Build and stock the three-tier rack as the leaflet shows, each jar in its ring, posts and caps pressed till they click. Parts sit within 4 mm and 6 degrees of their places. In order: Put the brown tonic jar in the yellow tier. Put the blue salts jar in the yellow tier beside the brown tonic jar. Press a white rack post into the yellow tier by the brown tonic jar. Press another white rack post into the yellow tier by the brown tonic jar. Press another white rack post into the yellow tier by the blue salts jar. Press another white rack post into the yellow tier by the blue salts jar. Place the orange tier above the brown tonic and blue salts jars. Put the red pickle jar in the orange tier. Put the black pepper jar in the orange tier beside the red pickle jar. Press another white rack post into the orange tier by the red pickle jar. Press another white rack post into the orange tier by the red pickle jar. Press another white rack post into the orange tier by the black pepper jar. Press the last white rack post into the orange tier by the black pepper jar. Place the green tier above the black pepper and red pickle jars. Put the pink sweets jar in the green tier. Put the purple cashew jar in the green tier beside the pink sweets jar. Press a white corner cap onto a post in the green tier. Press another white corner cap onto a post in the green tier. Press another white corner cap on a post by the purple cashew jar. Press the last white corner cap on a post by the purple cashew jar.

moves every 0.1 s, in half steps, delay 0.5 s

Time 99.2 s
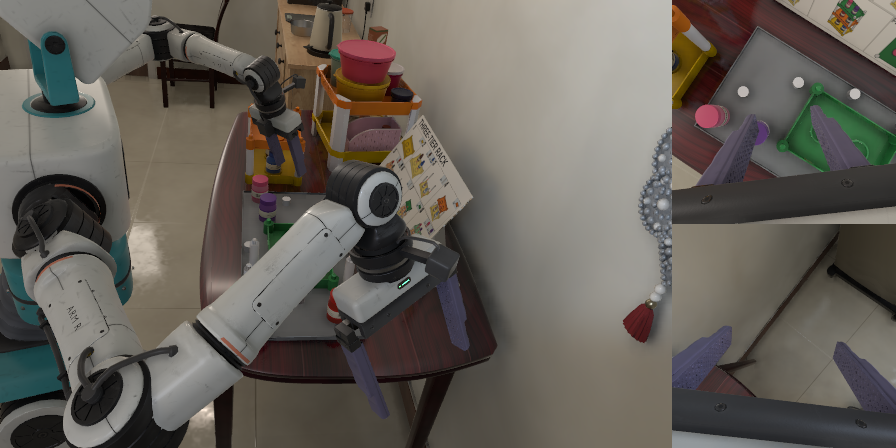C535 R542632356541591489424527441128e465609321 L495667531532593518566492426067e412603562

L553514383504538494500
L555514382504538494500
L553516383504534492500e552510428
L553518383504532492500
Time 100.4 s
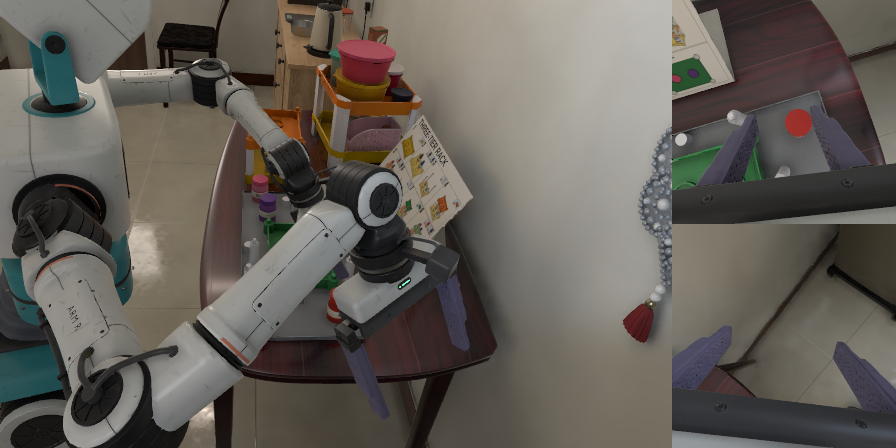C535 R542632355541591489424527441128e465609321 L526679458549587497494500400067e447611519

hold
hold
L500510500
L500524500
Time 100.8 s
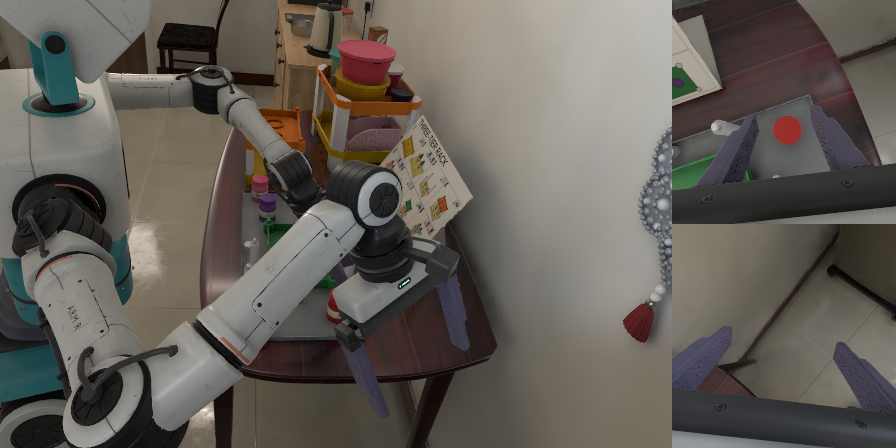C535 R542632356541591489424527441128e465609321 L527681457550587496492500400067e448612518

L499540498
L500554500500502500500
L498562501
L500564500
L500562500
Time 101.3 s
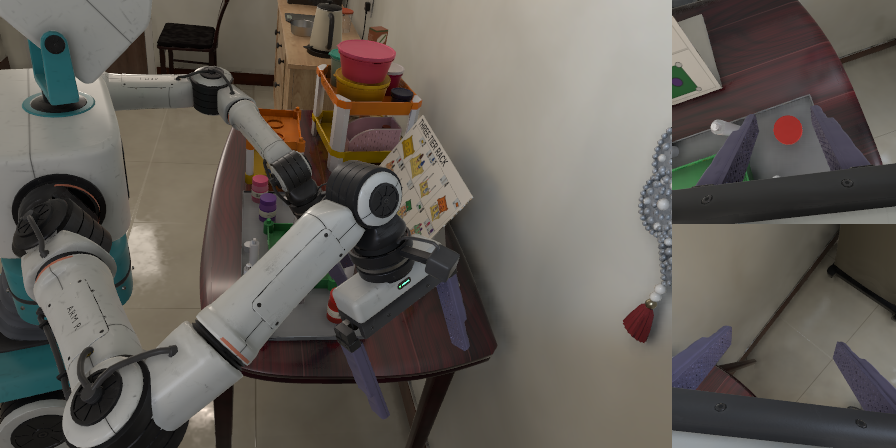C535 R542632355541591490424527441128e465609321 L527683457550587496492500400067e448614518

L499556498
L499540498
L500526500500500500468
L501514502
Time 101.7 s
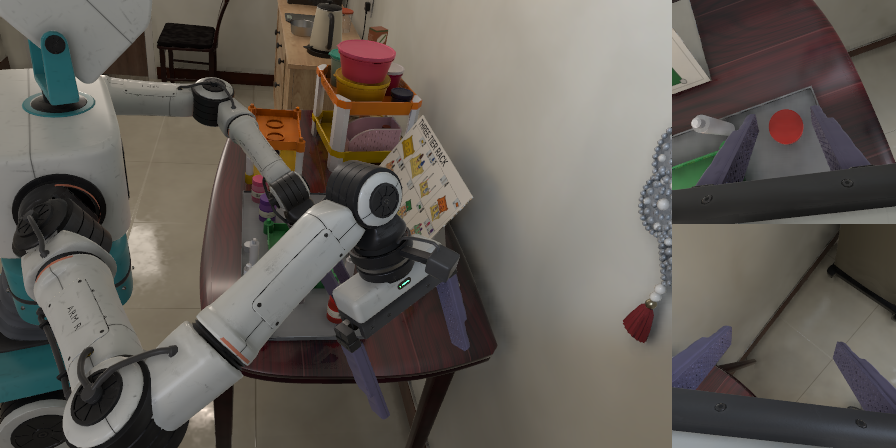C535 R542632356541591489424527441128e465609321 L527696457550587495491500400067e448621517

hold
hold
hold
hold
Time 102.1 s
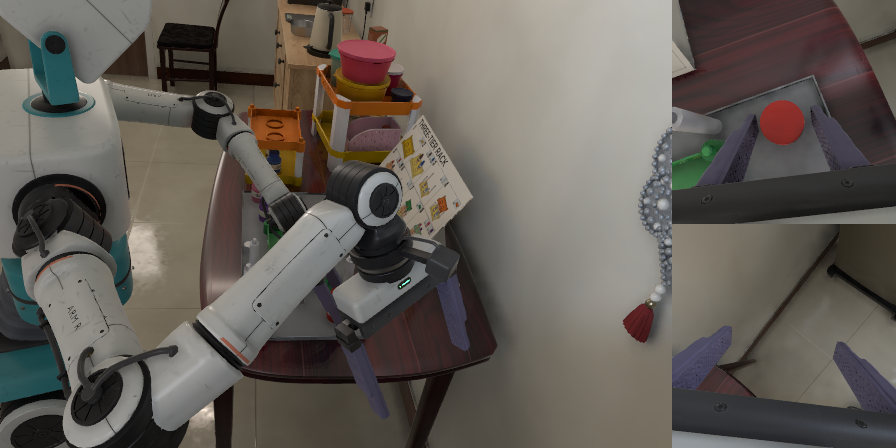C535 R542632355541591489424527441128e465609321 L527706456550587495491500400067e448626515

L500496500
L500484500
L499468503
L497442510e500458517
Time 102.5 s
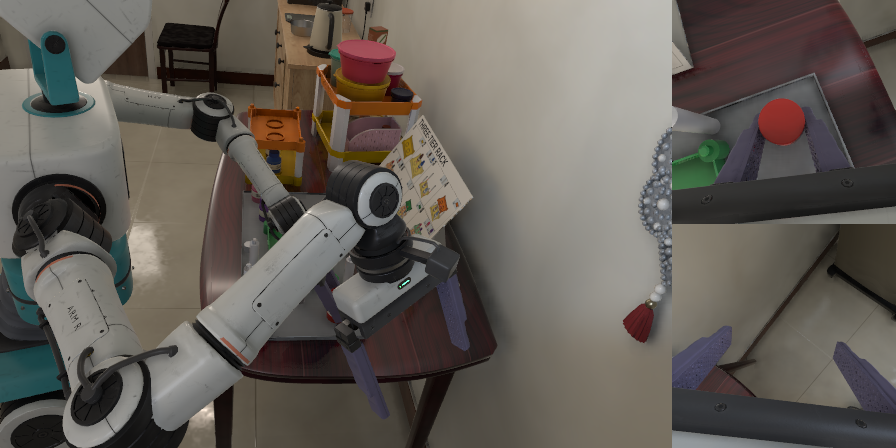C535 R542632355541591489424527441128e465609321 L527706457550587495491500400045e448627515

L493420522
L486410550
L476416579
L471430600
L467446612
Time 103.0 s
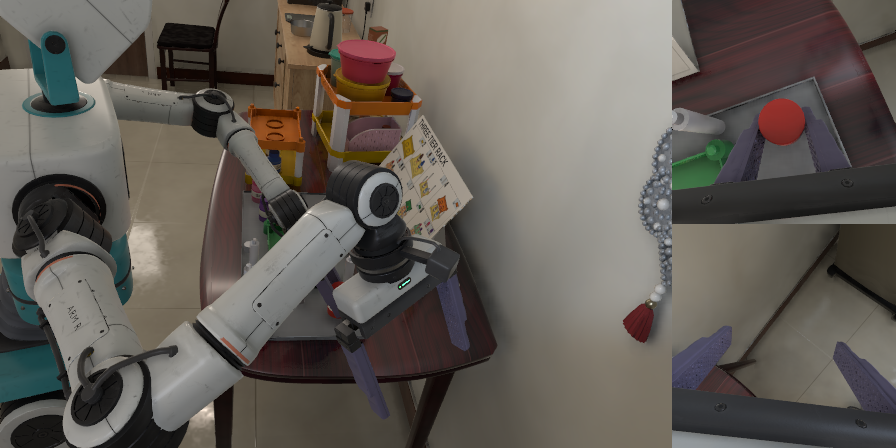C535 R542632355541591490424527441128e465609321 L527699457550587495491500400045e448622517

L466458617501498502500
L466468621501496502500
L464472622501494502500e424480577
L462476623500492500500
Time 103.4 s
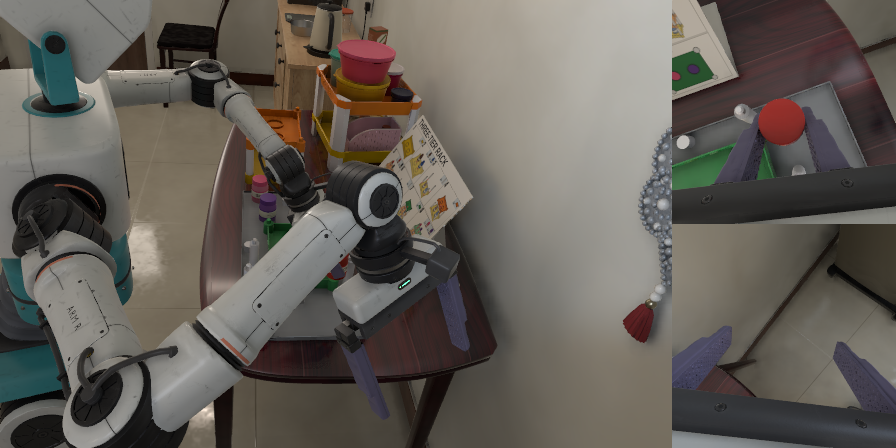C535 R542632356541591490424527441128e465609321 L522681473550586495491500400045e441611533

L462478623502492499500
L462480623501492502500
L462480623501490502500
L460482623501490502500e424494536
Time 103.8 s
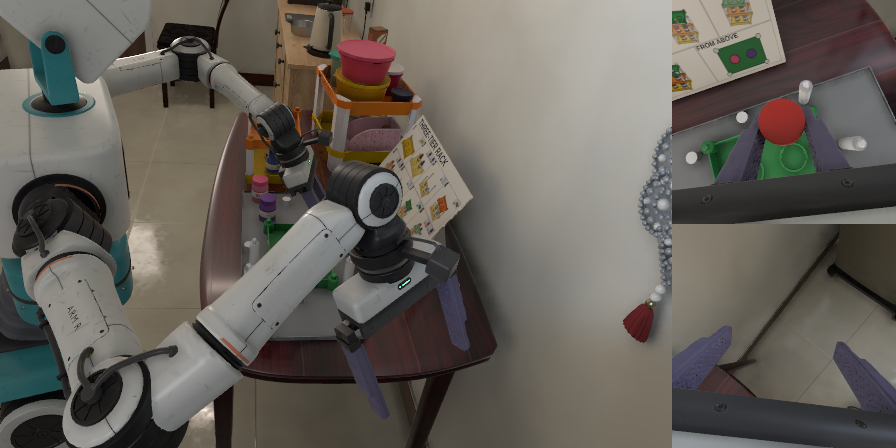C535 R542632356541591490424527441128e465609321 L515673499550587496493499400045e426607552

L460484623500490500500
L462486623500490500500
L462488623500490500500
L463490625503490501500
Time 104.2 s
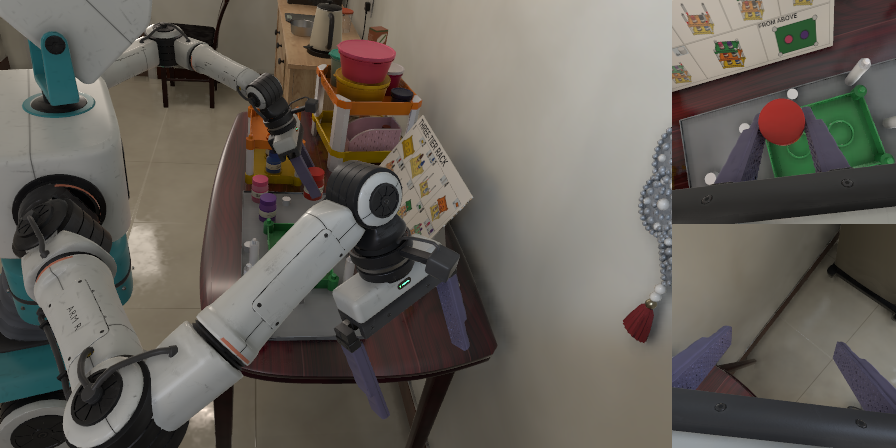C535 R542632356541591490424527441128e465609321 L507668526550587500500500400045e408606565

L461492625503488501500
L462492623500488500500e456502508
L463492625500490500500e463500505
L464492624502490499500e474502503
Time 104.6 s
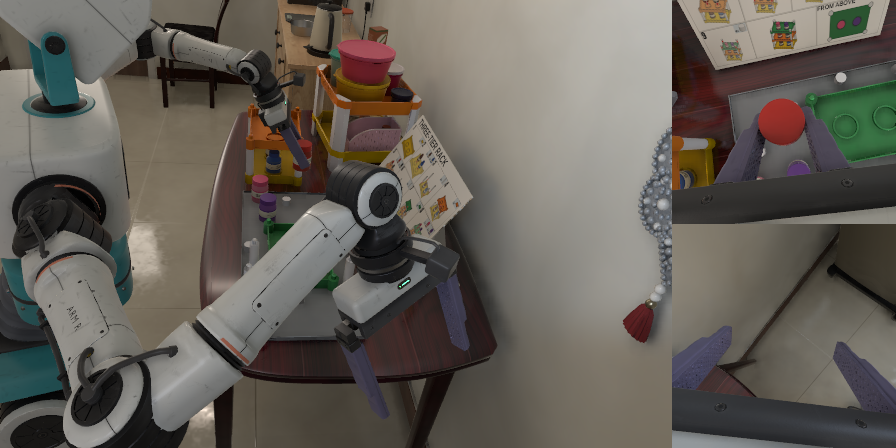C535 R542632356541591490424527441128e465609321 L498665553550586503507499400045e392607571

L464494624502490499500e486504503
L465494626500490500500e494502500
L465498626500492500500
L466500623503492501500
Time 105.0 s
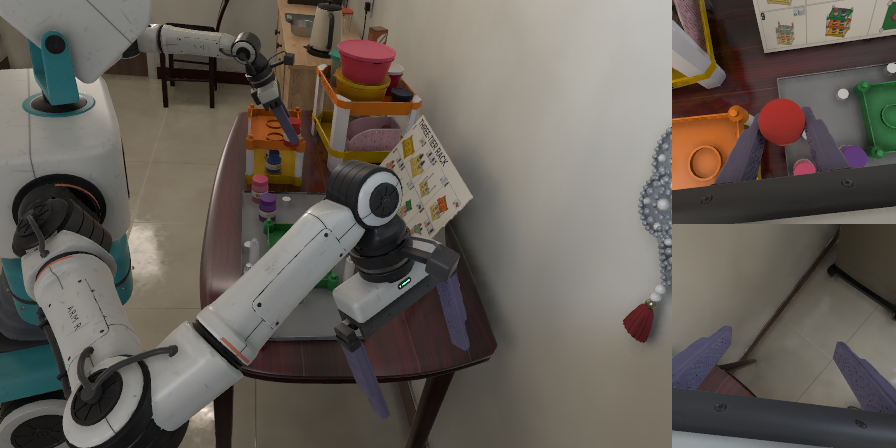C535 R542632356541591490424527441128e465608321 L490663581549587507515499401045e382608573

L469504612503492501500
L475508594502494499500
L483516564
L492518535503498501500
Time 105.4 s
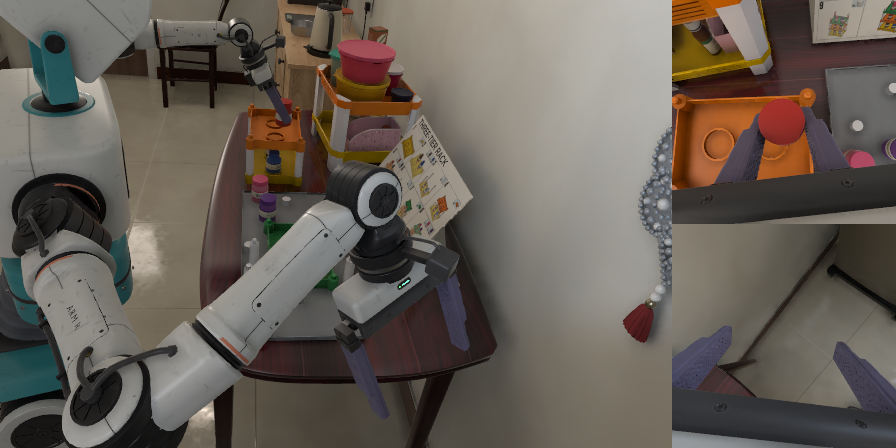C535 R542632355541591489424527441128e465609321 L483662609549587510521499402045e381609573

L499510513503498501500
hold
hold
hold
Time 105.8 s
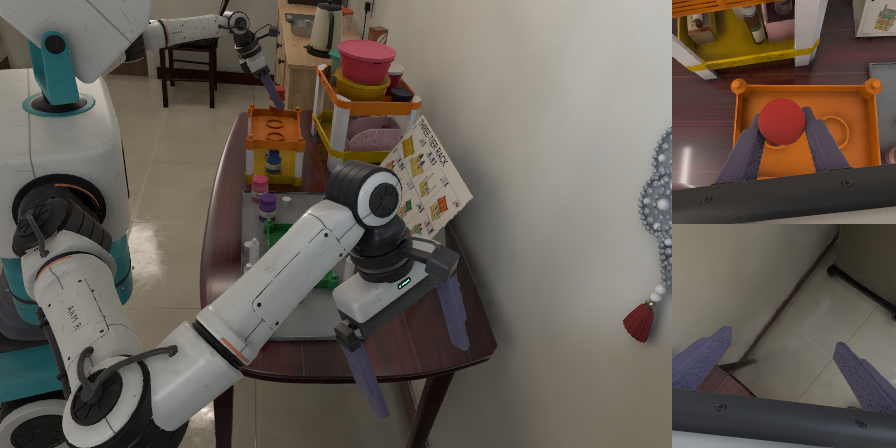C535 R542632356541591489424527441128e465609321 L477664629549587512525499403045e387611572

L500508500
L500518500
L500532500
L500542500
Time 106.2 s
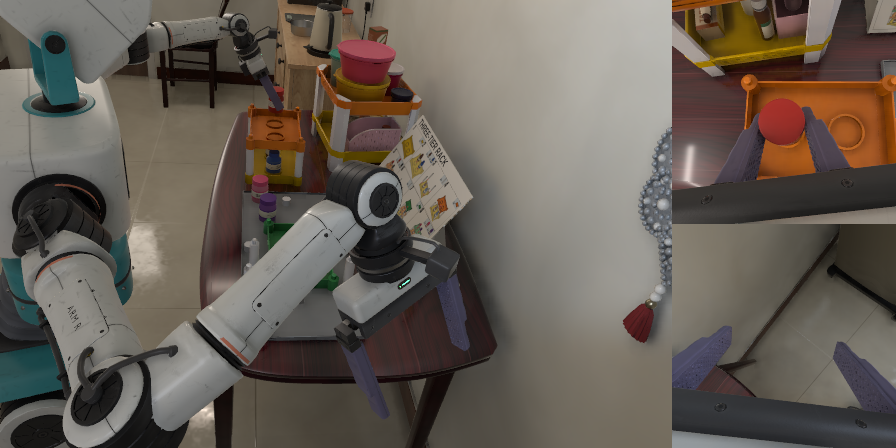C535 R542632355541591490424527441128e465609321 L477666631548587513526500403045e388611572

L500538500
L498528501
L500520500
L500516500
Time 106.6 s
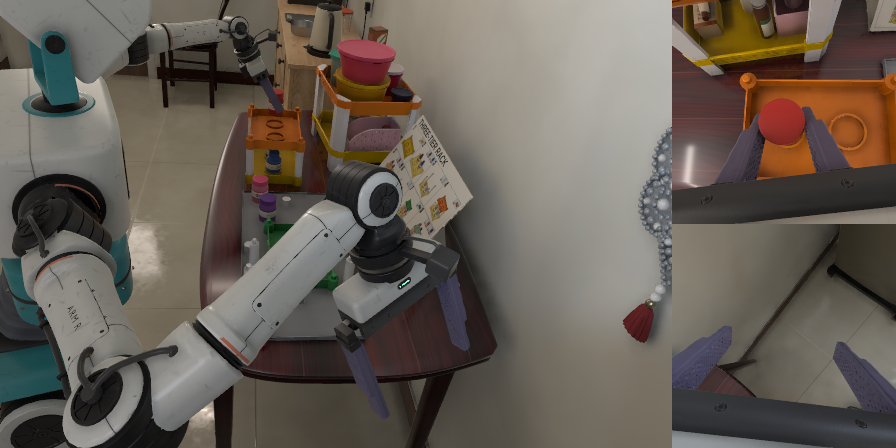C535 R542632355541591490424527441128e465609321 L477670631548587513526500403045e388613572

hold
hold
L499500498
hold
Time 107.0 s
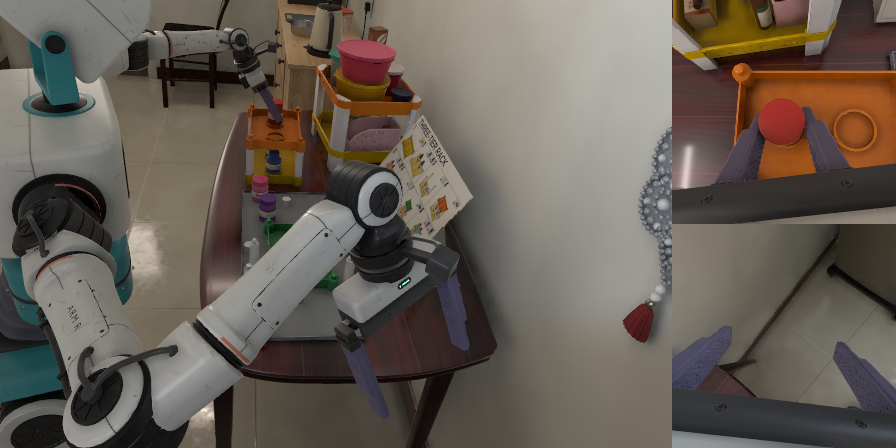C535 R542632355541591490424527441128e465609321 L477676631548587513526500403045e388616572

hold
hold
hold
L500500500500500500516
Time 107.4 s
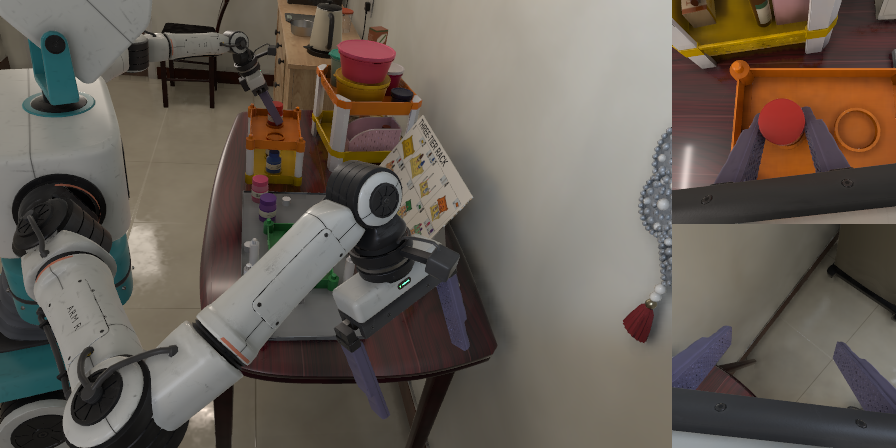C535 R542632355541591489424527441128e465609321 L477677631548587513526500403045e388616572

hold
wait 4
L500492500
L500478500
L500458500
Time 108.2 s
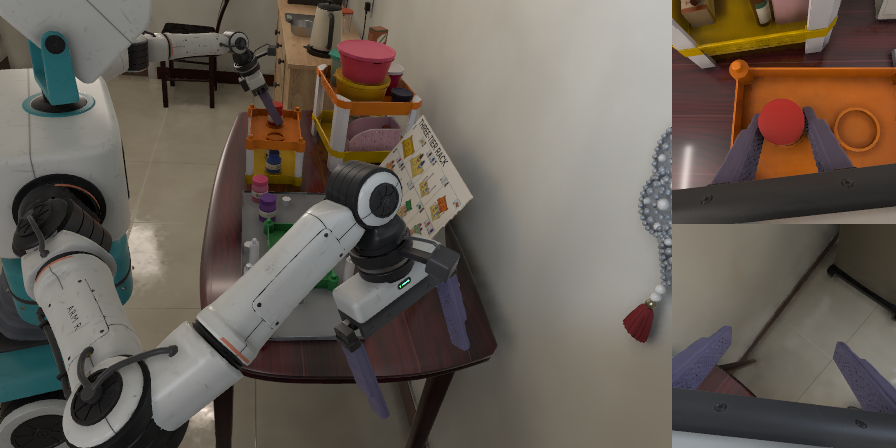C535 R542632355541591489424527441128e465609321 L477678631548587513526500403061e388616572

L500434500
L499424496500500500506
L500432489
L500450466
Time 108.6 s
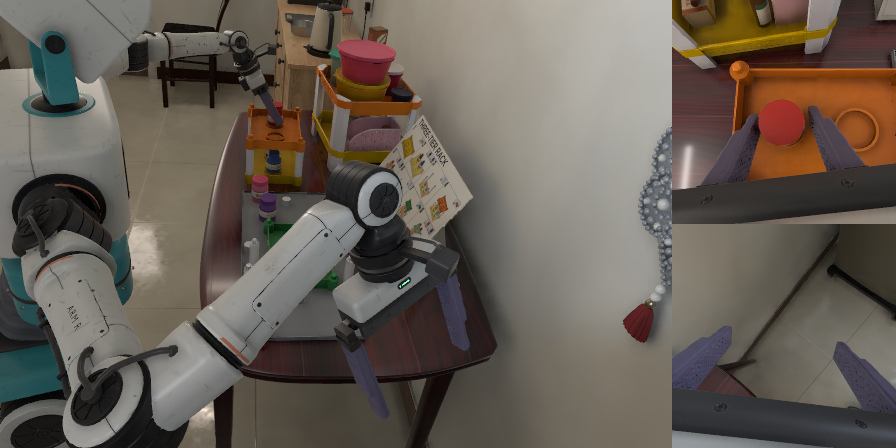C535 R542632356541591489424527441128e465609321 L477675631548587513526500403061e388615572

L502468429
L503482399501502502500e444488505
L505492381499506503500e449490502
L504500373497508503500
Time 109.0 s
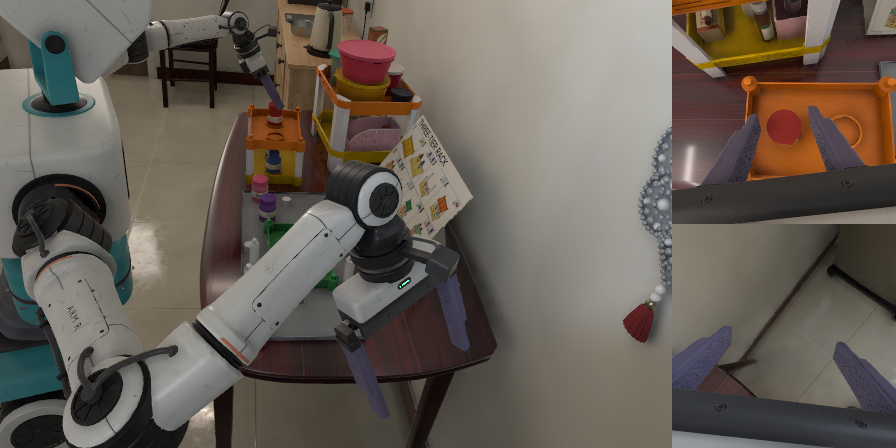C535 R542632355541591489424527441128e465609321 L477661629548587513526500403061e387610572

L503506369497508503500
L505510368498508505500
L507512369498508505500
L507514369498510505500
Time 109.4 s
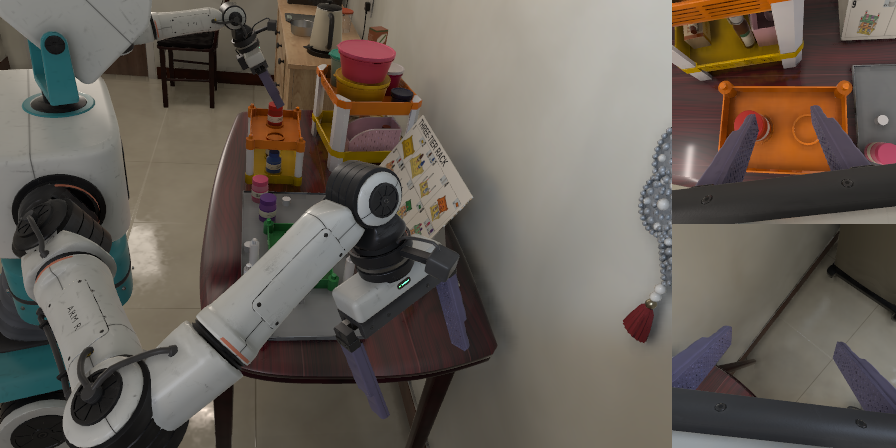C535 R542632355541591490424527441128e465609321 L477656609548587513524501403067e376607573

L506516370498510505500e521490499
L507516369498510505500e529484498
L508516371498510505500
L508518371498510505500
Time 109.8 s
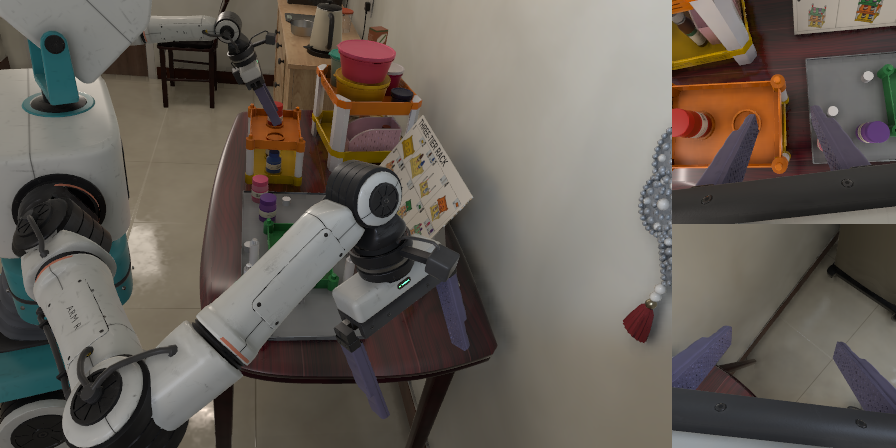C535 R542632355541591489424527441128e465609321 L478657581546588510519501402067e373608573

L508520371498510505500
L509520373498512505500
L509520373498512505500
L508522371498510505500e586484473
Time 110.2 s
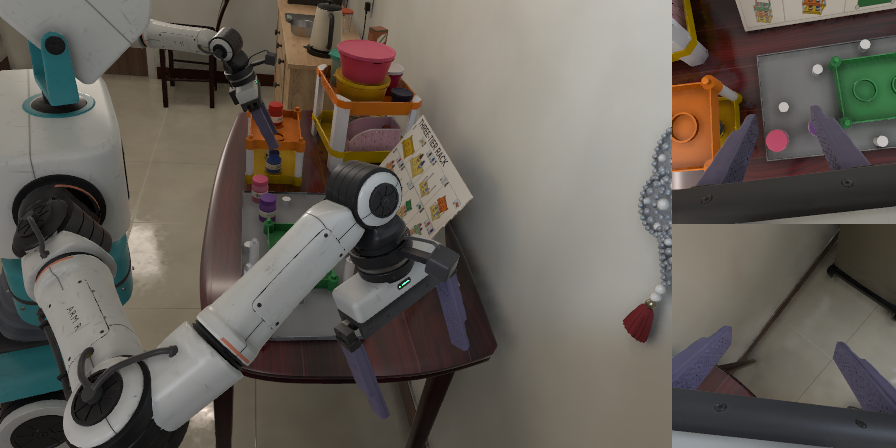C535 R542632355541591489424527441128e465609321 L479661553543590507512502401067e379605573

L508520371500508504500
L509518373500508504500
L509520373498510505500
L509520373497510503500
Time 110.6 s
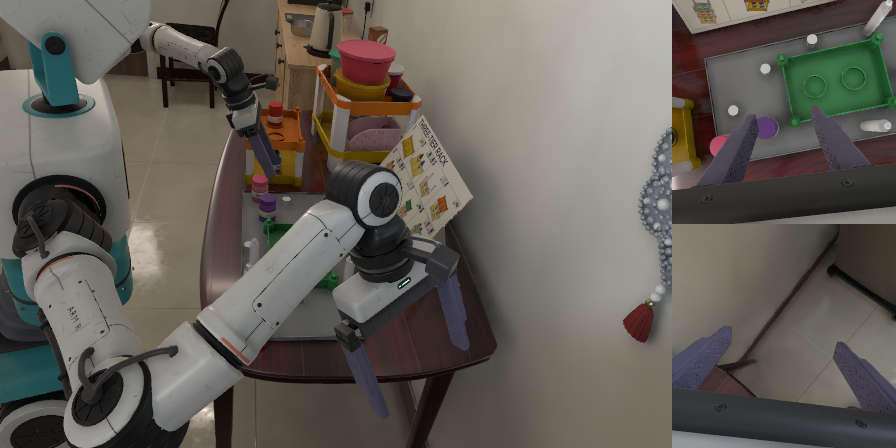C535 R542632356541591489424527441128e465609321 L481665524540592503504501400067e395603569

L509520373499508503500e591496424
L509522373499506503500e587496413
L511524374499506503500e579502407
L509526384498506501500
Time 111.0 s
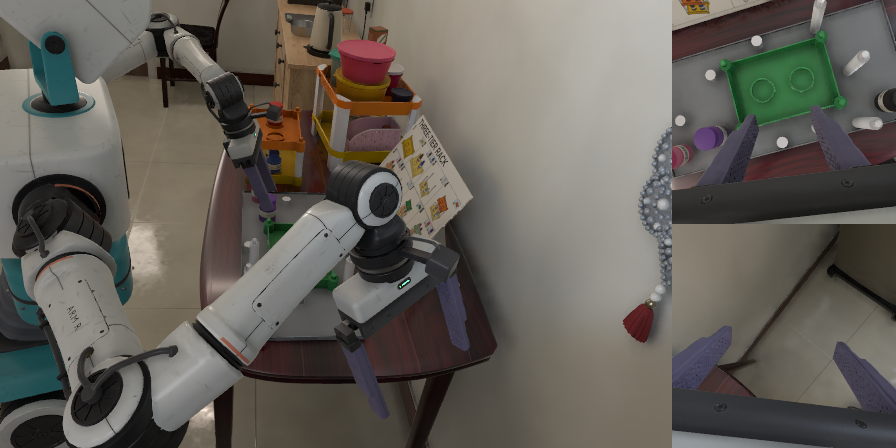C535 R542632355541591489424527441128e465609321 L483670496537593500498501400067e417601559

L507528397
L506528423
L504526454
L503518480
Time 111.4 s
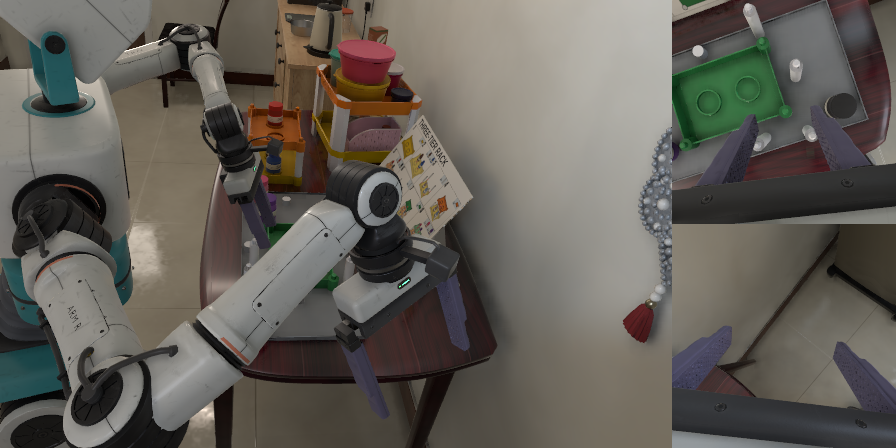C535 R542632355541591489424527441128e465609321 L484675468534594498493501400067e436600539

hold
hold
hold
L500500500
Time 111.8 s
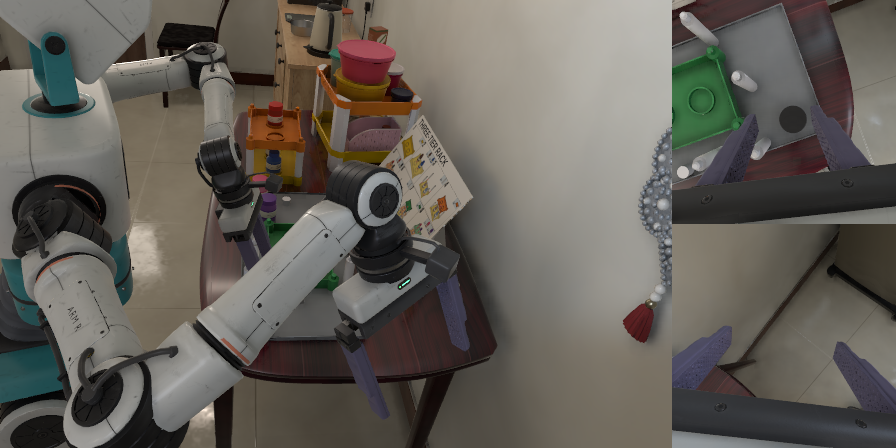C535 R542632355541591489424527441128e465609321 L486681451534594498491501400067e445604524

L500506500
L498516501
L500530500
L500546500
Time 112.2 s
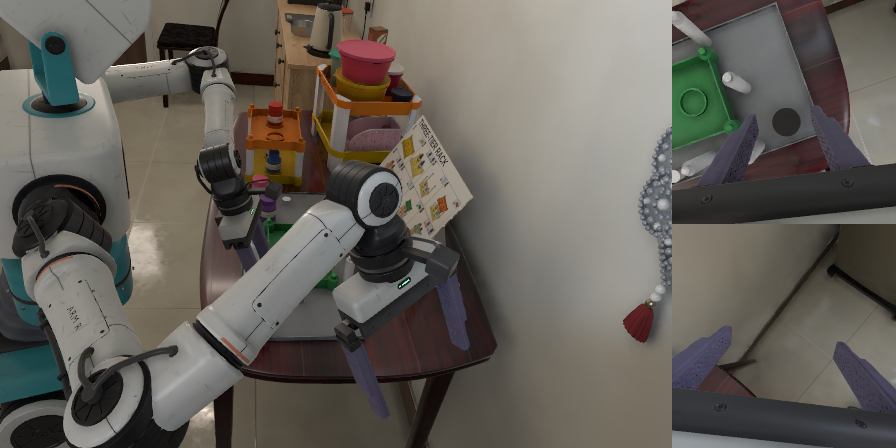C535 R542632355541591490424527441128e465609321 L486682450534594497491500400067e445605524

L500556500
L500564500
L500564500
L498558501
L498544501
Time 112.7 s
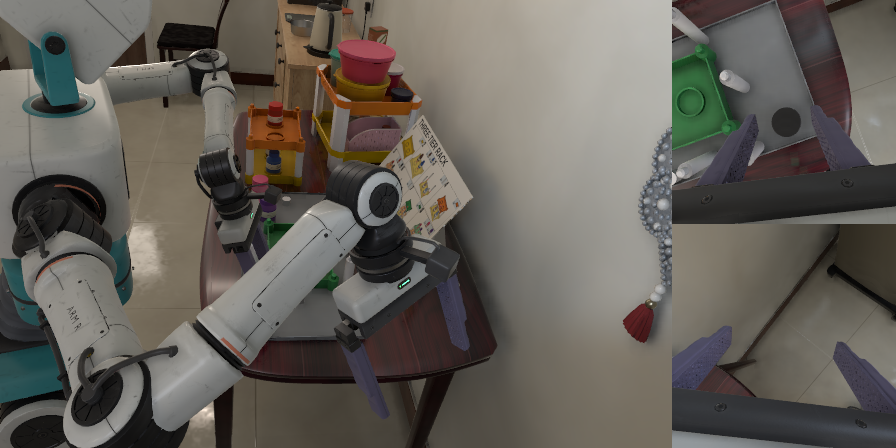C535 R542632355541591490424527441128e465609321 L486686450534594497491500400067e446608524

L500532500
L502518499500500500468
L500508500
hold
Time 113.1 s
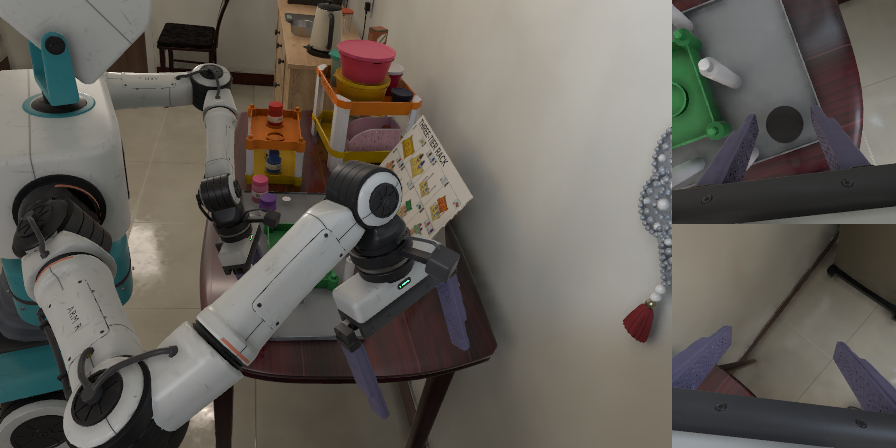C535 R542632355541591489424527441128e465609321 L486700450534594497491500400067e446616522

hold
hold
hold
L500492500
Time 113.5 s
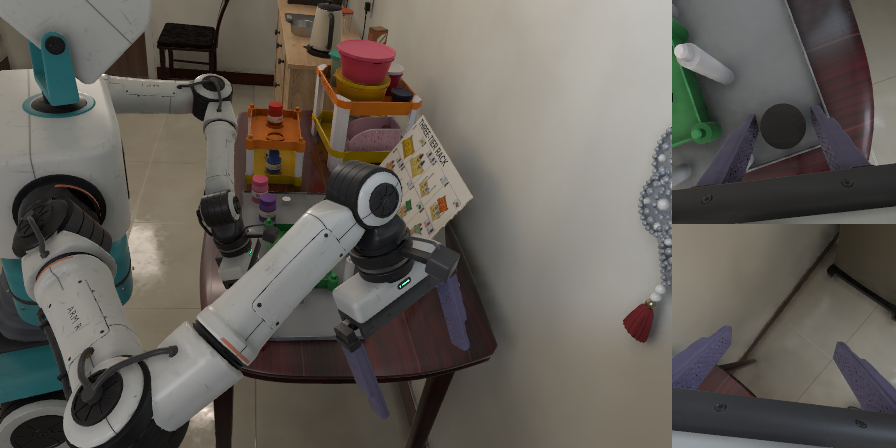C535 R542632355541591489424527441128e465609321 L486706450534594497491500400066e446619522

L500480500e501482497
L500456500
L500428504
L501406521
L503396542
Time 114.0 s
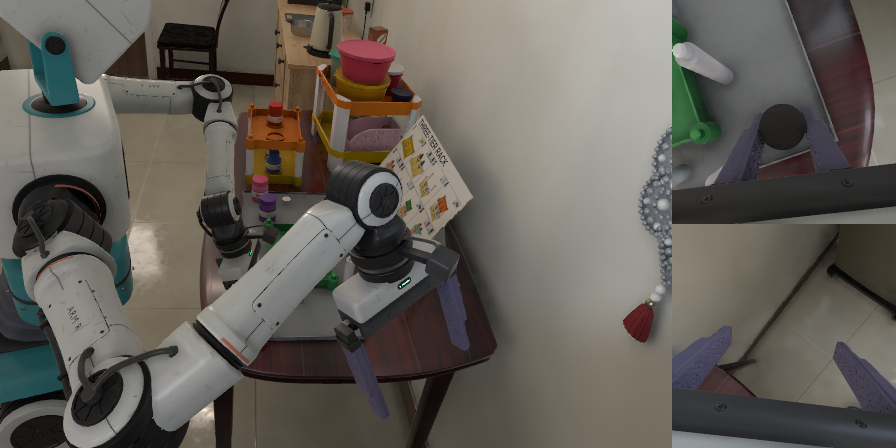C535 R542632355541591489424527441128e465609321 L486706450534594497491500400045e446619522

L503404567501500502500
L505424594
L505448613
L504468622e427484586
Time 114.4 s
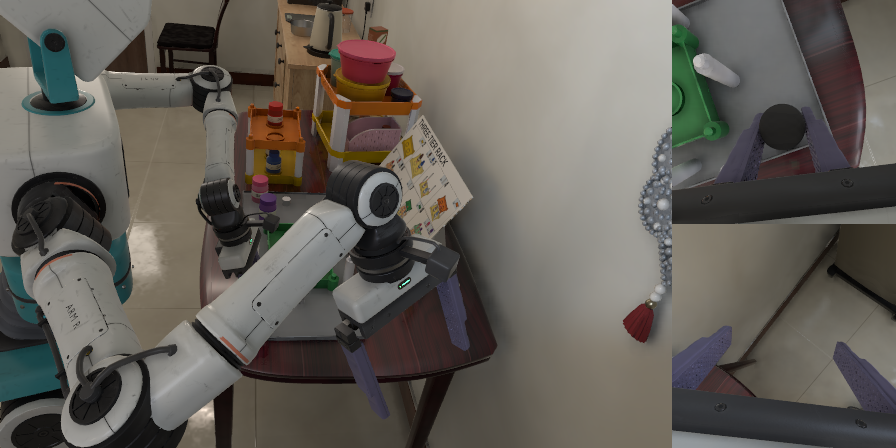C535 R542632355541591490424527441128e465608320 L486694451534594497491500400045e445610525

L501480625
L499484626
L497484625
L495486625
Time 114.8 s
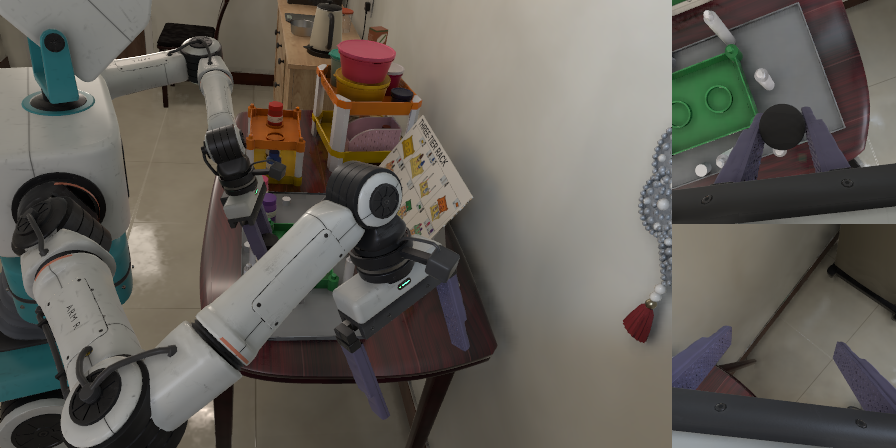C535 R542632355541591490424527441128e465608320 L487675468534594497491500400045e434601542

L493486626
L493486626e422504537
L490488625e427502529
L490488625
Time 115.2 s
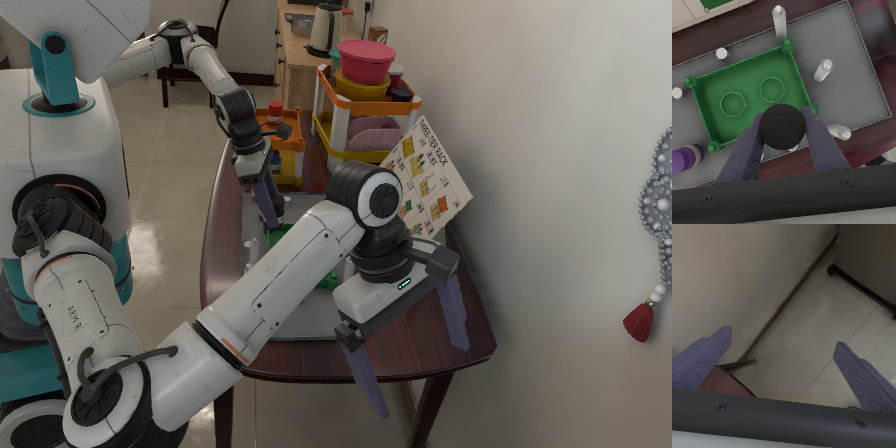C535 R542632355541591490424527441128e465609321 L487670495534594496491500400045e416602559

L489488626
L489488626
L489490626
L489490626
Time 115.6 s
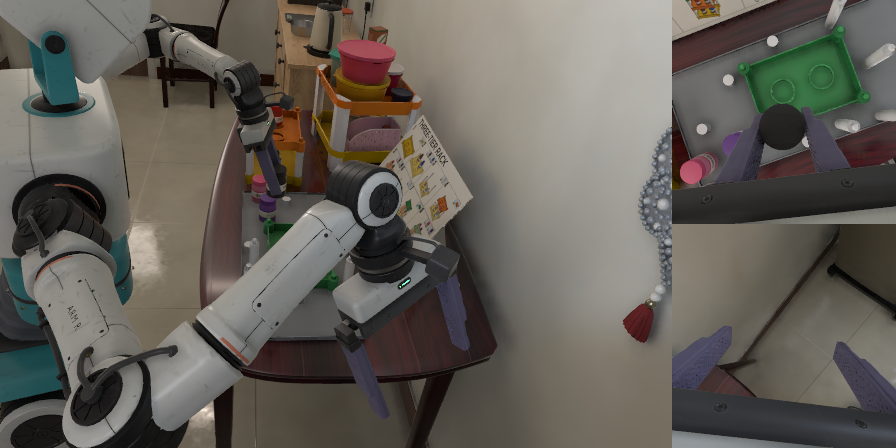C535 R542632356541591490424527441128e465609321 L486667523534594496491499400045e398603568

L487490626
L487490626e490498502
L489492626
L489494626
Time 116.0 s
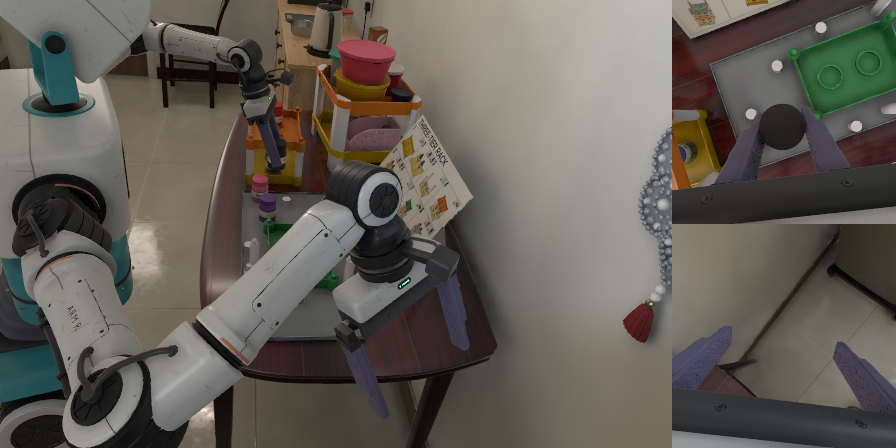C535 R542632356541591490424527441128e465609321 L483665551534594496491499400045e387606572

L490500617
L491508603
L495514579
L496518548
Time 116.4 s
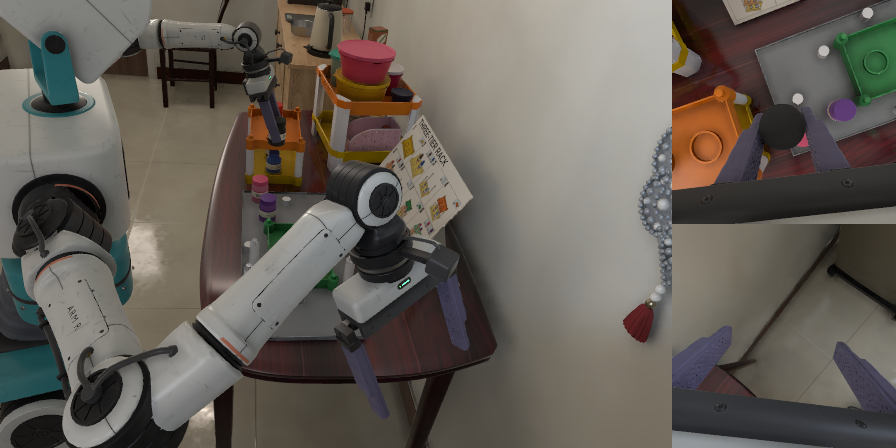C535 R542632356541591490424527441128e465609321 L481663579534594496491499400045e384607572

L499516522
hold
hold
hold
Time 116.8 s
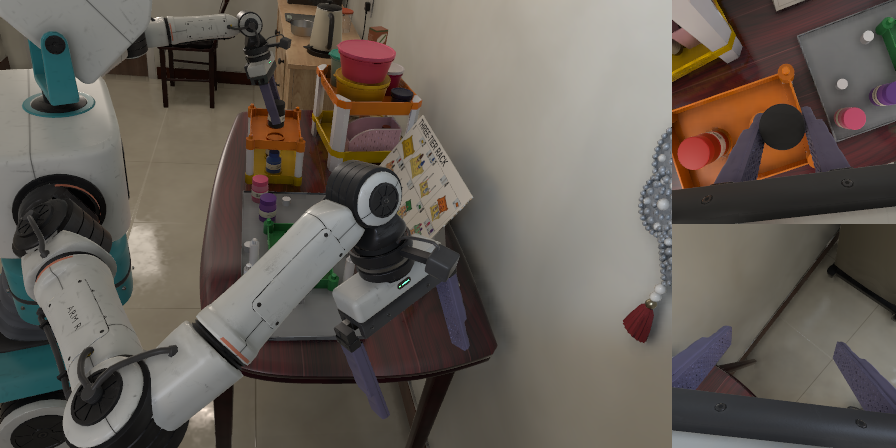C535 R542632356541591490424527441128e465609321 L479663603534594496491499400045e390608571

hold
L500508500
L500518500
L499532498
